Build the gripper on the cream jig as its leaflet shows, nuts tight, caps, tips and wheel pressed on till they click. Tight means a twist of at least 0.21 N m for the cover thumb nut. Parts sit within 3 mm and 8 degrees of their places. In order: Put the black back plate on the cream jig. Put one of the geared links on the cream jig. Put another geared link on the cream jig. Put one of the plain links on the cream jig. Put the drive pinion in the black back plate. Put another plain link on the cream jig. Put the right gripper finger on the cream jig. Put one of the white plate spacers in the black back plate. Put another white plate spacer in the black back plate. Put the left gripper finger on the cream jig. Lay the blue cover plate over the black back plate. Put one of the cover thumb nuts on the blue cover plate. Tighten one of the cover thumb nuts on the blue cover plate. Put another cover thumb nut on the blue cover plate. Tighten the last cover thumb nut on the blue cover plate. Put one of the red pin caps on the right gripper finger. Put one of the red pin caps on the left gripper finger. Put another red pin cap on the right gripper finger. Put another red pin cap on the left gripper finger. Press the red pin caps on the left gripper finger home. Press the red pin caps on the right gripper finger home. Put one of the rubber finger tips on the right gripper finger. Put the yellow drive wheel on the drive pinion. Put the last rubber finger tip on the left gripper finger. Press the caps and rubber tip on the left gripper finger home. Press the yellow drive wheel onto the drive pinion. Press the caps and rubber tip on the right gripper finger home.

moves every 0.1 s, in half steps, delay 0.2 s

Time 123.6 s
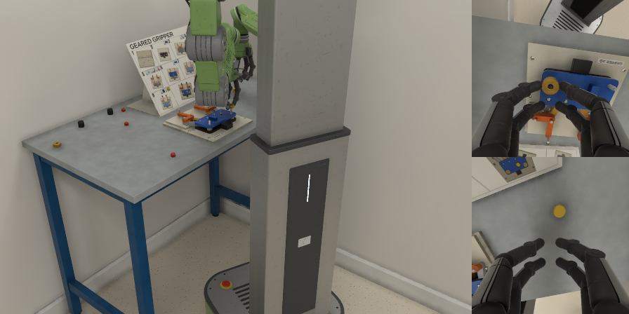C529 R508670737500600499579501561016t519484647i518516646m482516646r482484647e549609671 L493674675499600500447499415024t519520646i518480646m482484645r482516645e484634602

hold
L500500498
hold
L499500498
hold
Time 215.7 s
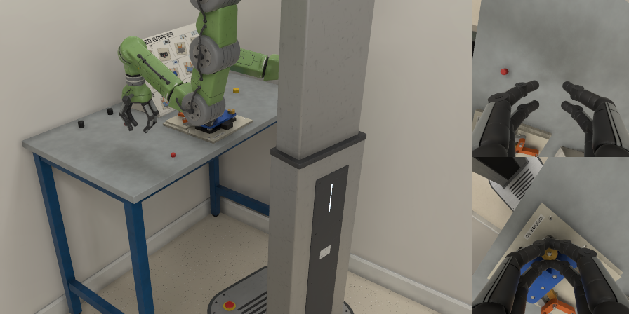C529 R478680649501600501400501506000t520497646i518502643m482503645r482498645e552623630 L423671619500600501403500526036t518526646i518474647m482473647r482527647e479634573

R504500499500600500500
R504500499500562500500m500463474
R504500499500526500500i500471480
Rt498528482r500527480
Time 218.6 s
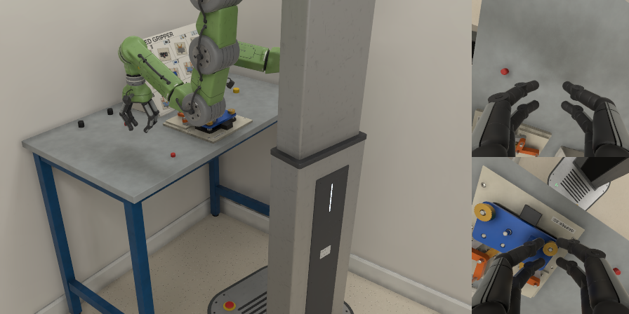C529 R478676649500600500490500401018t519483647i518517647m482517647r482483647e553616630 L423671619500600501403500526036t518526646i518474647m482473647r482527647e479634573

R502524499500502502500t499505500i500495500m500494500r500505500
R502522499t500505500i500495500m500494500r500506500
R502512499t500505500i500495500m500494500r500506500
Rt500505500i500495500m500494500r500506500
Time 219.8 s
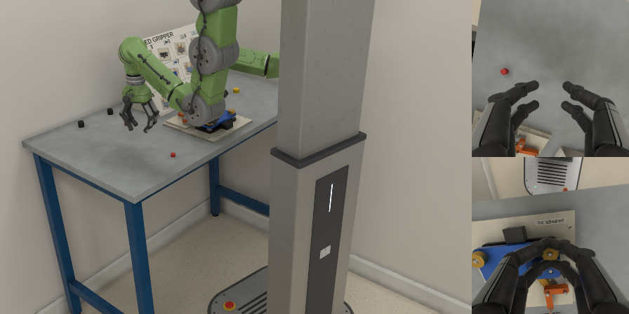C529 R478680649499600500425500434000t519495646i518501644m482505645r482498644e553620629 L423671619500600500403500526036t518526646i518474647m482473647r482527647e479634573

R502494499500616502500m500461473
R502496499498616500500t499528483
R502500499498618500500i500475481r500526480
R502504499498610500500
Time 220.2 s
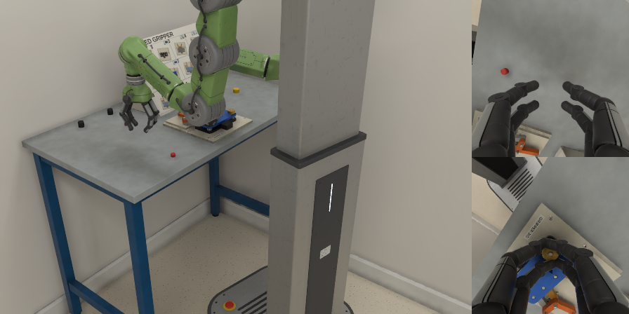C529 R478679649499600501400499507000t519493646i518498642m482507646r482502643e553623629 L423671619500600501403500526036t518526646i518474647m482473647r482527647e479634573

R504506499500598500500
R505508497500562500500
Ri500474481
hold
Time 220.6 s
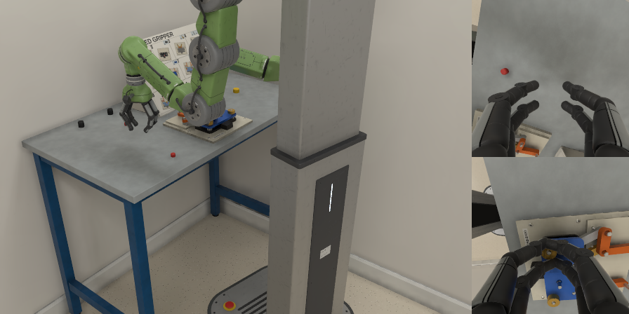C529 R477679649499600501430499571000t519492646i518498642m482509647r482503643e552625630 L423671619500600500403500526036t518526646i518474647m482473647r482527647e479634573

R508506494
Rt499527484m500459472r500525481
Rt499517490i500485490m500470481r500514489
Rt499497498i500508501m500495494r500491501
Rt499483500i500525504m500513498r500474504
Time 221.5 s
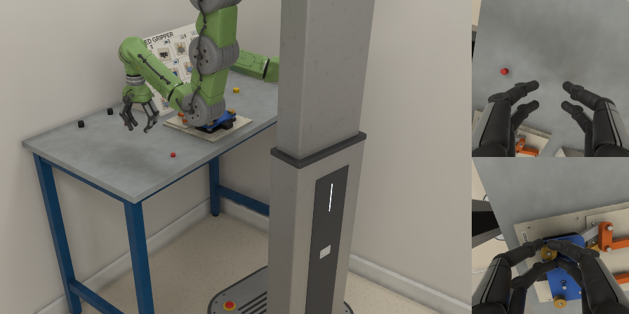C529 R478679649499600501433499574016t518480646i518511643m482519646r482495640e553626629 L423671619500600500403500526036t518526646i518474647m482473647r482527647e479635573

R500494500i500498500r500503500
R502484500m500501500r500508500e498490501
R503474503e498484501 Le500498500
R517476516500496500500
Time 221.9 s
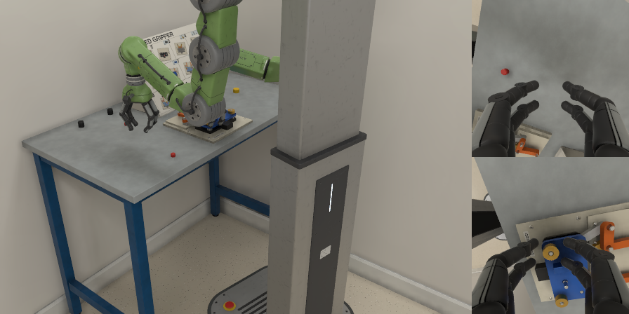C529 R478679648499600501433499574037t518474647i518528647m482526647r482468647e553625629 L423671619500600501403500526036t518526646i518474647m482473647r482527647e479634573

R532484537500490500500r500502500
R554490566500476500500
R571494591500462500500
R584498605500454498500
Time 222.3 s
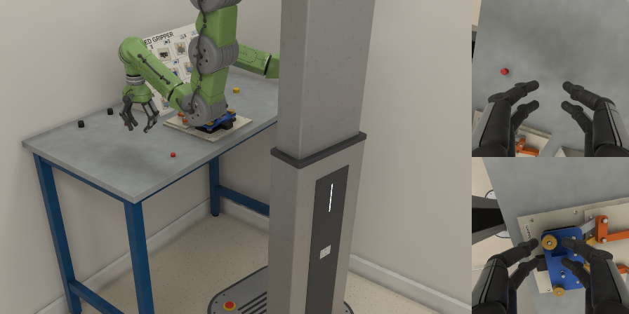C529 R481675652499600500431499572036t518474647i518526647m482526647r482474647e555623630 L423671619500600501403500526036t518526646i518474647m482473647r482527647e479634573

R591500608500448498500
R595500611502446499500
R595500609502444499500
R595498607502442499500
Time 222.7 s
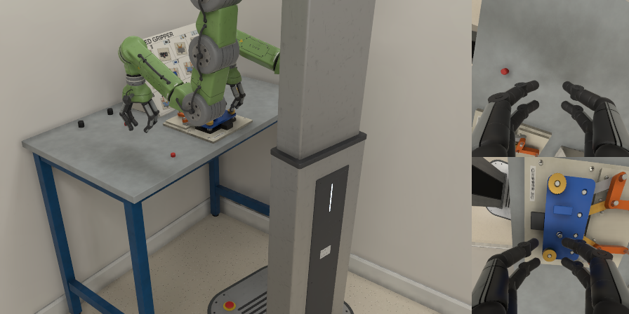C529 R497674672499600499412499548035t518474647i518526647m482526647r482475647e561622630 L423671619500600501403500526036t518526646i518474647m482473647r482527647e479634573

R598500606502442499500e499480520 Le500502500
R600500606502442499500
R602500605502442499500
R603498603504444499500
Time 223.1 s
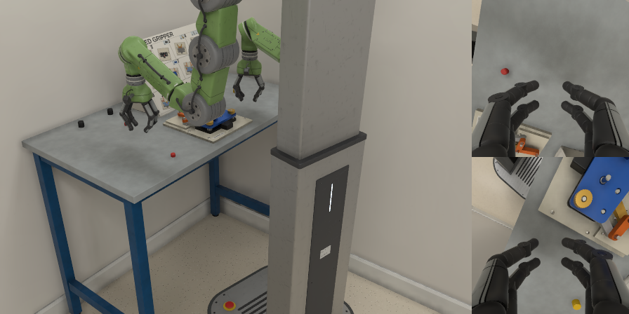C529 R517674694499600499400499510035t518474647i518526647m482526647r482475647e563619632 L423671619500600501403500526036t518526646i518474647m482473647r482527647e479634573

R603502601504446499500
R599514594503448497500
R591528584503454497500
R561542556502466499500
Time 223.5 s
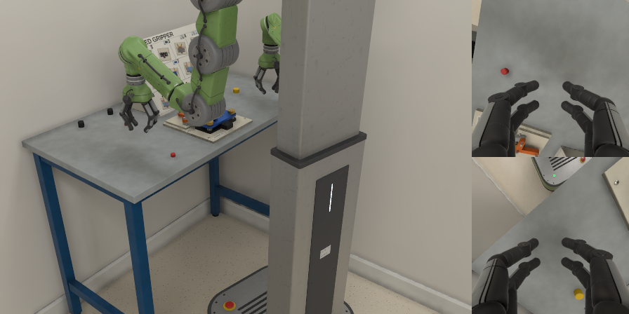C529 R538674715498600500405498470035t518474647i518526647m482526647r482475647e562616642 L423671619500600501403500526036t518526646i518474647m482473647r482527647e479634573

R532546528502478499500
R510530509502488499500
R502510500
hold
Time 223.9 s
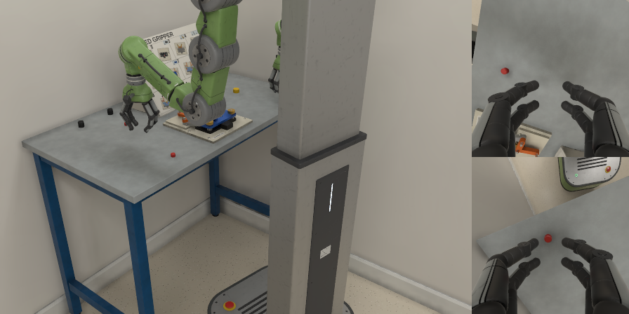C529 R551682728499600499415499447035t518474647i518526647m482526647r482475647e564616652 L423671619500600500403500526036t518526646i518474647m482473647r482527647e479634573

hold
hold
hold
R497514503t500506500i500494500m500495500r500507500 L511504513t500498500i500504499m500503499r500497499
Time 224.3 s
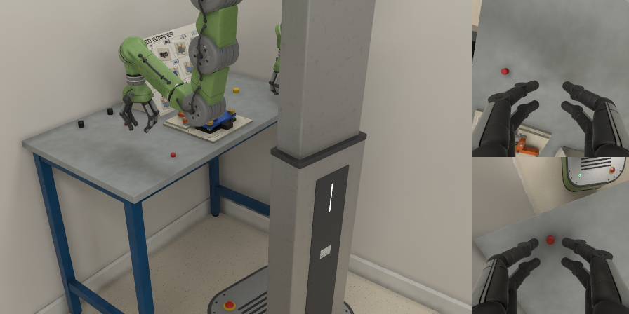C529 R551684728499600500416499445035t518474647i518526647m482526647r482475647e564617652 L423671619500600501403500526036t518526646i518474647m482473647r482527647e479634573

R492528506500500498500t500512500i500488500m500489500r500512500 L524510526500502500500m500504499
R495532505t500512500i500488500m500488500r500512500 L548516538500508500500t500499500i500499500m500501500r500499500
R498524501t500506500i500494500m500495500r500506500 L569522537500514500500i500498500
R500512498m500498499r500502499 L587528507500518500500m500498501
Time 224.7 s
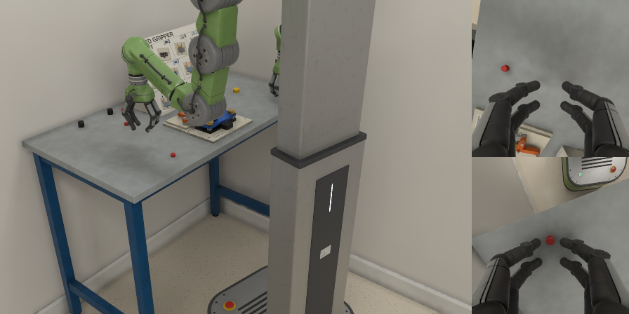C529 R551687729500600500416500445024t518480647i518521647m482521647r482480647e563617653 L425672622500600500404500526032t518525646i518477646m482476646r482525646e480635573

Rt500503499i500496499m500497499r500503499 L592530469502518500500t500501500
Rr500503499 L583532438502516499500
Ri500496499r500504499 L562532429500516498500
L539528440500512500500
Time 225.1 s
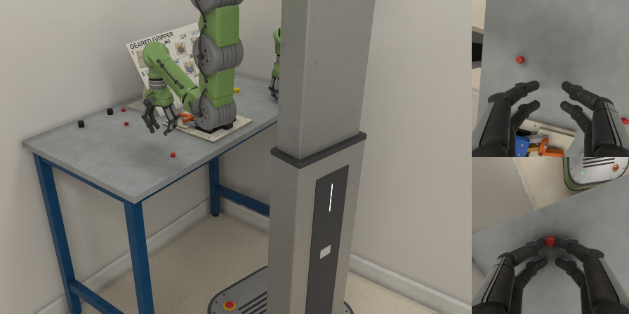C529 R550690729500600500416500445013t518486647i518515647m482515646r482487646e563618653 L441677624499600500407499537034t518525646i518475646m482475647r482525646e489636566

L522524460500506500500
L511514482
hold
R500502498 L500500498
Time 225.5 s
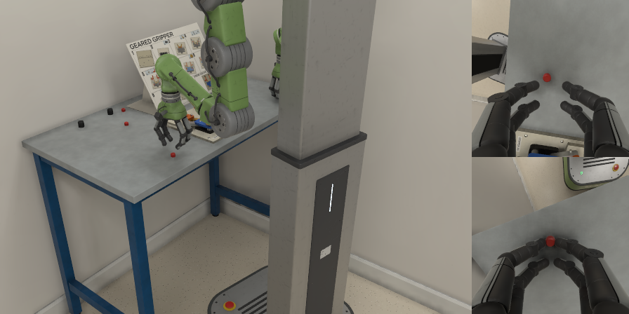C529 R550690729500600500416500445012t518487647i518515647m482512646r482490646e563618653 L451683612499600500410499544035t518526646i518475646m482474647r482525646e499635553

R500498498
R500492498
R502482499
R502472499
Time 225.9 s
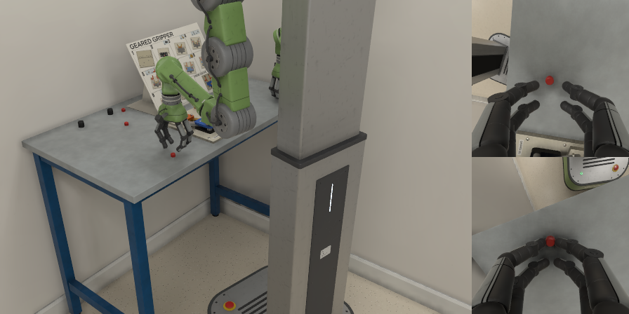C529 R550689729500600500416500445012t518487647i518515647m482512646r482491646e563618653 L451684611500600500410500544035t518526646i518475646m482474647r482525646e500635553

R501466496
R501468496
R501474496
hold
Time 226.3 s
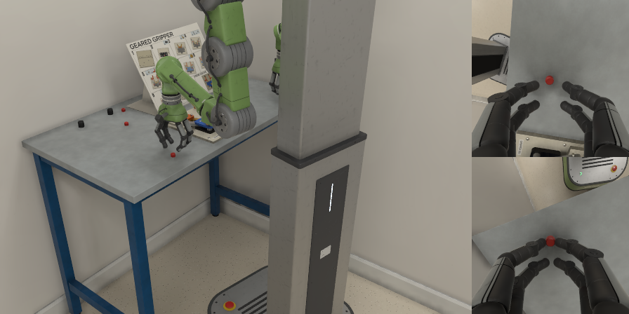C529 R550684729500600501416500445012t518487647i518515647m482512646r482491646e563617653 L451684611500600500410500544035t518526646i518475646m482474647r482525646e500635553

R500494500
hold
hold
hold
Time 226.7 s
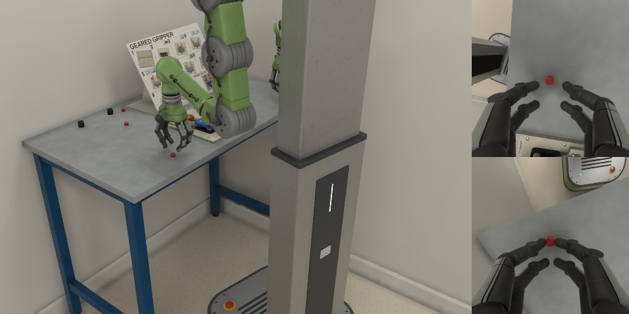C529 R550682729500600500416500445012t518487647i518515647m482512646r482491646e563616653 L451684611500600500410500544035t518526646i518475646m482474647r482525646e500635553

hold
R501498496
R499498496
hold
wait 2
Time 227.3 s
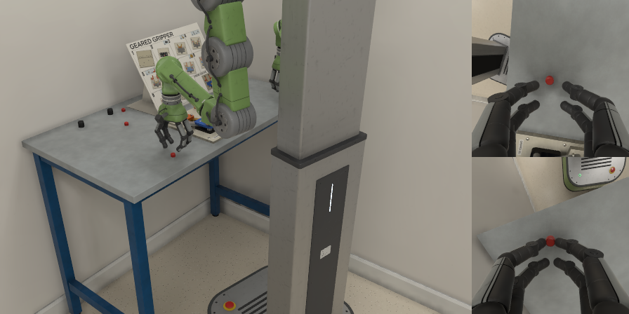C529 R550682729500600500416500445012t518487647i518515647m482512646r482491646e563616652 L451684611500600500410500544035t518526646i518475646m482474647r482525646e500635553

R491482494
R475466486500502500500
R439464471500504500500e487486485 Le500502500
R406476455500508500500
R384486443498510500500
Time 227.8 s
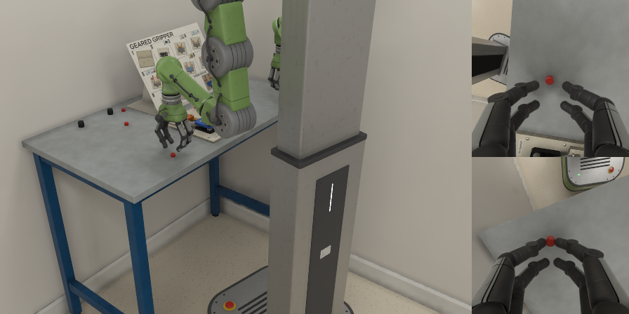C529 R548678728500600501416500446012t518487647i518515647m482512646r482491646e563615652 L451684611500600500410500544035t518526646i518475646m482474647r482525646e500635553

R377494439498510501500
R374498441500510502500
R374500441500512502500
R372498440500512502500
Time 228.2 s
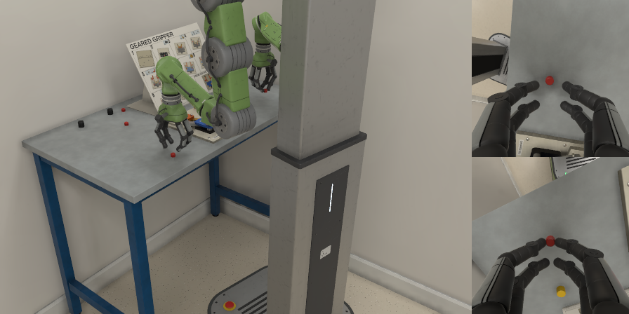C529 R526675718501600500413501451012t518487647i518515647m482512646r482491646e557615648 L451684611500600500410500544035t518526646i518475646m482474647r482525646e500635553

R372498440500510502500
R378500442500510502500
R387502446499510504500
R411504458
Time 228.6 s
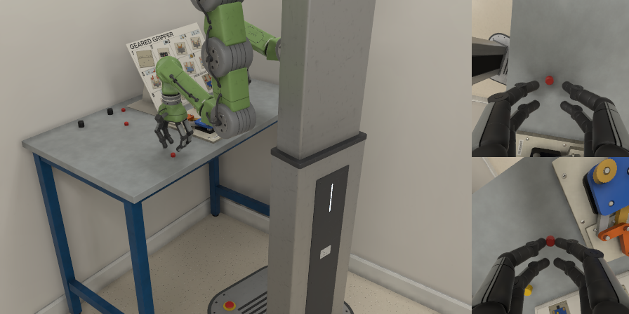C529 R500675707501600501409501458012t518487647i518515647m482512646r482491646e549616647 L451684611500600500410500544035t518526646i518475646m482474647r482525646e500635553

R439506471500504502500
R471504485
hold
hold
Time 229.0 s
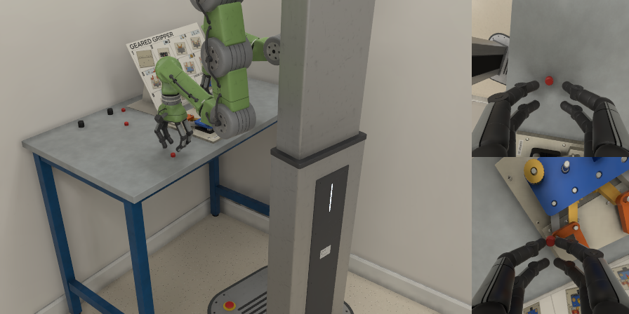C529 R480676698501600500407501463012t518487647i518515647m482512646r482491646e540615649 L451684611500600500410500544035t518526646i518475646m482474647r482525646e500635553

R504500501500500502500
L500498500500502500500
hold
R500498498
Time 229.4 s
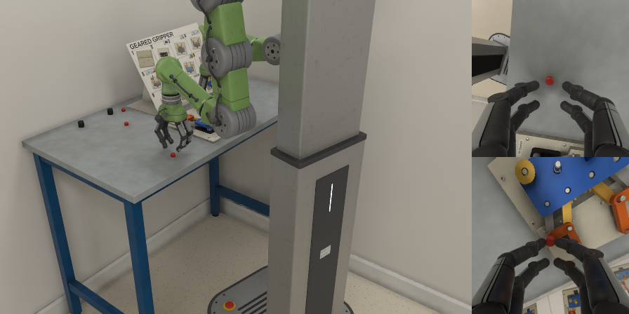C529 R479676697500600500407500463012t518487647i518515647m482512646r482491646e539615649 L451684611500600500410500544035t518526646i518475646m482474647r482525646e500635553

L502500499
R500502500
R497506503500500502500
R497508503
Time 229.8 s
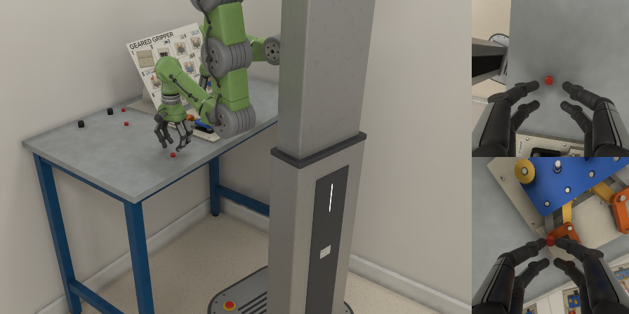C529 R479676697500600500407500463012t518487647i518515647m482512646r482491646e539615649 L451684611500600500411500545035t518526646i518475646m482474647r482525646e500635553

R500510500
R502510499
R502508499
R502506499
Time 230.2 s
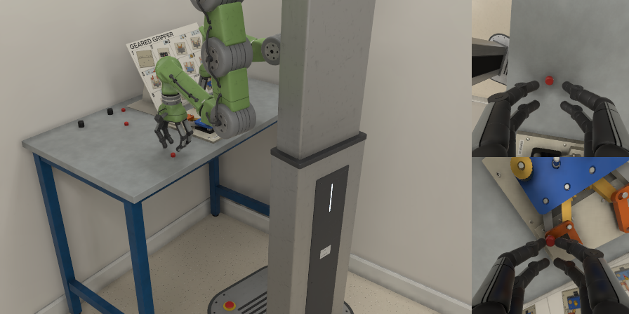C529 R479678698499600500407499463012t518487647i518515647m482512646r482491646e539615649 L451684611500600500411500545035t518526646i518475646m482474647r482525646e500635553

R502504499
hold
hold
hold
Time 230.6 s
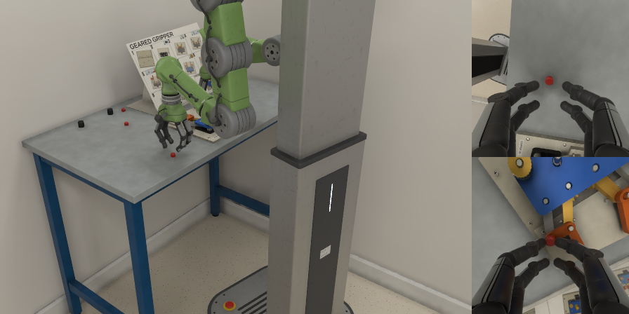C529 R479680698499600500407499463012t518487647i518515647m482512646r482491646e539616649 L451684611500600500411500545035t518526646i518475646m482474647r482525646e500635553

hold
R502500500
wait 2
R502502500i500497499 L504514499t500498500i500502500m500503499r500498500
Rt500501500i500499500 L506530499500498500500t500492500i500508500m500509499r500492500
Rt500499500i500501500m500501500r500499500 L504532499t500489500i500511500m500512500r500489500
Rt500498500i500501500m500502500r500498500 L502524499t500494500i500505500m500505500r500495500
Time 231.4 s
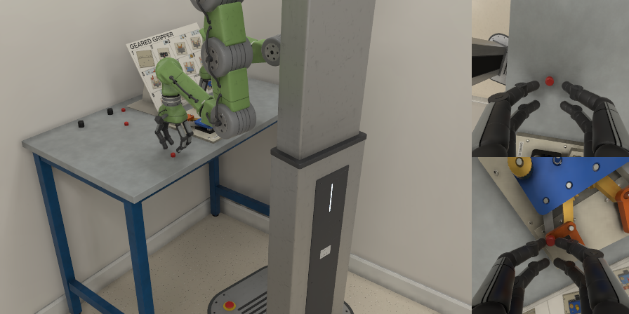C529 R479680698499600500407499463012t518487647i518515647m482512646r482491646e539616649 L451686611500600500411500545033t518524646i518476646m482476646r482524646e500635553

Rt500498500i500502500m500503500r500497500 L502512499t500498499i500504499m500503499r500497499
R500494498t500497500i500503500m500503500r500497500 Lt500498500i500502500m500502500r500498500
R500482498t500494500i500507500m500506500r500493500 Lt500496501i500504501m500504501r500496501
R504470501t500490500i500511500m500512501r500487501 Lm500503501
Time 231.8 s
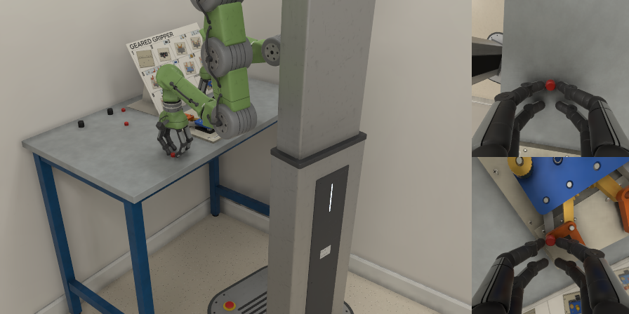C529 R479680698499600500407499463015t518485647i518516647m482515646r482489646e539616649 L452690611500600500410500544016t518516646i518484646m482484646r482516646e501635552

R517470508500496500500t500486500i500514500m500516501r500483501 Lt500498499i500503499m500503499r500497499
R533478518500490500500i500510500m500511501r500486501e514488501 Le500502500
R558484534500476500500m500506500 Lt500496499i500506499m500504499r500496499
R581486546500460498500 Li500505499
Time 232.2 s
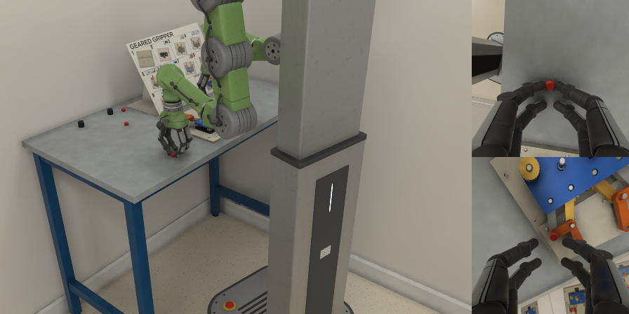C529 R481675699499600500408499461041t518472647i518529647m482528647r482474647e540615649 L452690611500600500410500544013t518514647i518485647m482488646r482513646e501635552

R599488559500448498500 L500498498
R606490563500444500500 L500496498
R604490562500446500500 L500490498t500497499
R594492555500452498500 L502482499i500504499m500499500r500501500
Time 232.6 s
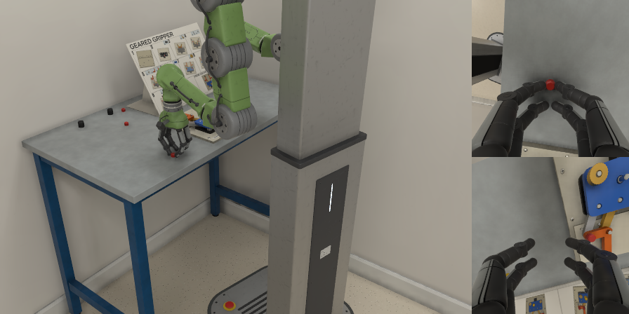C529 R498672710499600500423499436047t518468647i518532647m482531646r482469647e546613650 L452690611500600500410500544012t518513647i518486647m482491646r482509646e501635552

R574494543502464499500 L502474499t500498499r500502500
R553496529502476499500 L500468498i500503499m500498500
R527496515 L500470498
R507496504500496498500 L500476498i500504499
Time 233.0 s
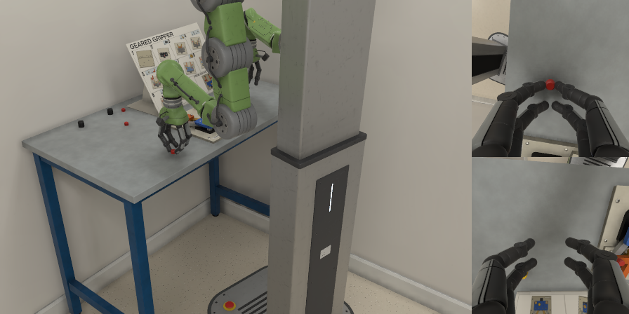C529 R516671720499600500446499416047t518468647i518532647m482531646r482469647e553612652 L452686611500600500410500544012t518513647i518485647m482490646r482510646e500635552

L500488498t500497499i500505499m500501500r500499500
Lm500502500
hold
Li500505498
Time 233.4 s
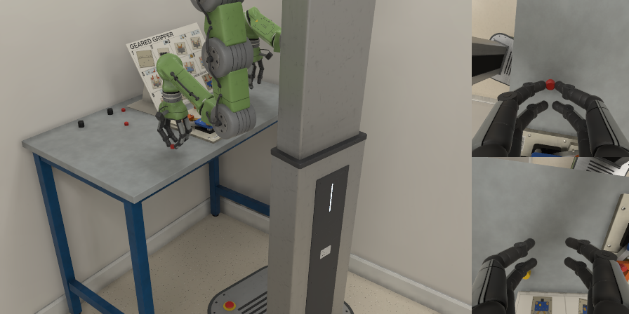C529 R517671721499600500449499414047t518468647i518532647m482531646r482469647e553611653 L452682611500600500410500544012t518514647i518486647m482490646r482511646e500635553

L502496500500502500500i500504498m500499500
L503482511500510500500t500498499i500503499r500501500
L506466528500522500500
L509466566500550500500
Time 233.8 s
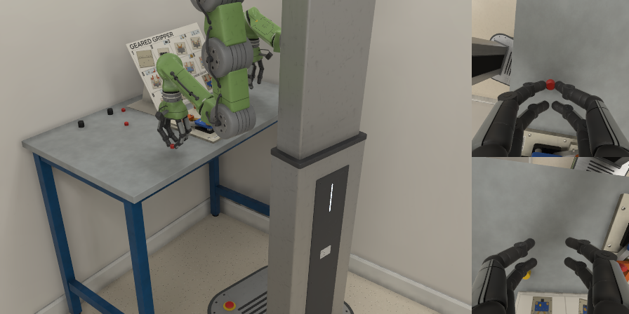C529 R517671721499600500449500414047t518468647i518532647m482531646r482469647e553611653 L452681611500600500411500546012t518514647i518486647m482491646r482510646e500635553

L514476602500576500500t500497499i500505498m500501500r500499500
L519488628500596500500
R502500500 L521494637500606498500
L521498635500604498500
